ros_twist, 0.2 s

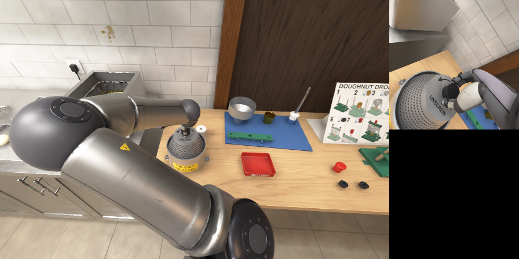R 344 -448 186, 0 0 -100, 53 -85 0, 28, tips 12 18 104, 20 59 106, 5 60 105, -8 35 47. Base. Head -61 45. Camera 91 -73 647, 35 -62 -71, -87 -49 0

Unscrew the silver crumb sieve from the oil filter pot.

twist: {linear: {x: 0.000, y: 0.000, z: 0.000}, angular: {x: 0.00, y: 0.00, z: 0.49}}
gripper: {position: 0.014}
thumb: {thumb_x: 0.000, thumb_y: 0.000, thumb_z: 0.000}
index: {index_x: 0.000, index_y: 0.000, index_z: 0.000}
middle: {middle_x: 0.000, middle_y: 0.000, middle_z: 0.000}
ring: {ring_x: 0.000, ring_y: 0.000, ring_z: 0.000}
cmd_vel: {linear: {x: 0.000, y: 0.000}, angular: {z: 0.00}}
head: {pan: 0.00, tilt: 0.00}
